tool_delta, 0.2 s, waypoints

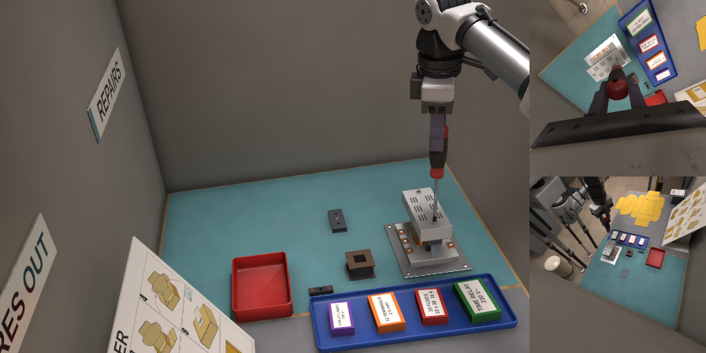R 230 501 861, 0 100 0, -31 0 -95, 31. Base. Camera 785, -7 53 84, 99 13 0

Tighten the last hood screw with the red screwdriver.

R498499503500500564491 B500500500
